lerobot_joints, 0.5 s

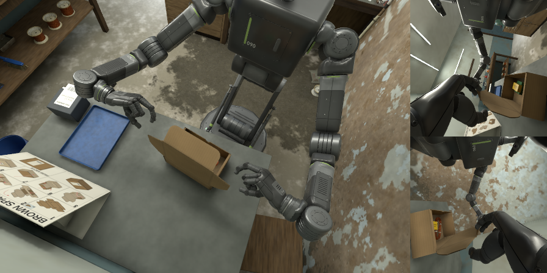R joints 52 30 -14 61 113 -106 -114, 522 -210 236, 28 73 -62, -61 64 47, 45, tips 15 17 125, 23 77 125, 6 77 125, -10 40 66, -21 39 59. L joints 51 26 -13 63 110 -104 -112, 525 173 235, 28 -73 -63, 62 63 -46, 45, tips 15 -20 124, 23 -82 125, 6 -79 125, -10 -40 65, -21 -39 58. Torso joints 323. Base. Camera 724 131 900, -37 -19 -91, -53 85 4
{"right_j1.pos": 52.0, "right_j2.pos": 30.2, "right_j3.pos": -13.7, "right_j4.pos": 60.7, "right_j5.pos": 113.2, "right_j6.pos": -105.7, "right_j7.pos": -113.7, "right_grip.pos": 47, "right_thumb_x.pos": 15.2, "right_thumb_y.pos": 17.0, "right_thumb_z.pos": 124.6, "right_index_x.pos": 23.4, "right_index_y.pos": 76.9, "right_index_z.pos": 125.4, "right_middle_x.pos": 6.4, "right_middle_y.pos": 77.2, "right_middle_z.pos": 124.6, "right_ring_x.pos": -9.9, "right_ring_y.pos": 40.2, "right_ring_z.pos": 65.7, "right_little_x.pos": -21.1, "right_little_y.pos": 39.0, "right_little_z.pos": 58.7, "left_j1.pos": 51.5, "left_j2.pos": 26.1, "left_j3.pos": -13.3, "left_j4.pos": 63.3, "left_j5.pos": 109.9, "left_j6.pos": -103.6, "left_j7.pos": -111.5, "left_grip.pos": 47, "left_thumb_x.pos": 15.4, "left_thumb_y.pos": -19.9, "left_thumb_z.pos": 124.0, "left_index_x.pos": 23.5, "left_index_y.pos": -81.7, "left_index_z.pos": 125.4, "left_middle_x.pos": 6.1, "left_middle_y.pos": -78.7, "left_middle_z.pos": 124.7, "left_ring_x.pos": -9.9, "left_ring_y.pos": -40.4, "left_ring_z.pos": 64.9, "left_little_x.pos": -21.4, "left_little_y.pos": -39.2, "left_little_z.pos": 58.4, "t1.pos": 323.3, "forward.pos": 0.0, "left.pos": 0.0, "turn_left.pos": 0.0}

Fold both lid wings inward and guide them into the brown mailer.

{"right_j1.pos": 66.5, "right_j2.pos": 29.0, "right_j3.pos": -32.3, "right_j4.pos": 47.2, "right_j5.pos": 106.5, "right_j6.pos": -110.2, "right_j7.pos": -118.5, "right_grip.pos": 49, "right_thumb_x.pos": 15.2, "right_thumb_y.pos": 16.1, "right_thumb_z.pos": 124.5, "right_index_x.pos": 23.1, "right_index_y.pos": 77.5, "right_index_z.pos": 125.4, "right_middle_x.pos": 6.4, "right_middle_y.pos": 77.6, "right_middle_z.pos": 124.4, "right_ring_x.pos": -9.5, "right_ring_y.pos": 40.2, "right_ring_z.pos": 66.0, "right_little_x.pos": -20.7, "right_little_y.pos": 39.0, "right_little_z.pos": 59.2, "left_j1.pos": 65.1, "left_j2.pos": 24.5, "left_j3.pos": -28.7, "left_j4.pos": 49.4, "left_j5.pos": 102.0, "left_j6.pos": -109.3, "left_j7.pos": -115.4, "left_grip.pos": 49, "left_thumb_x.pos": 15.1, "left_thumb_y.pos": -15.8, "left_thumb_z.pos": 124.3, "left_index_x.pos": 23.8, "left_index_y.pos": -78.0, "left_index_z.pos": 125.3, "left_middle_x.pos": 6.1, "left_middle_y.pos": -78.1, "left_middle_z.pos": 125.3, "left_ring_x.pos": -10.0, "left_ring_y.pos": -40.5, "left_ring_z.pos": 66.7, "left_little_x.pos": -21.5, "left_little_y.pos": -39.3, "left_little_z.pos": 60.0, "t1.pos": 323.2, "forward.pos": 0.1, "left.pos": 0.0, "turn_left.pos": 0.0}
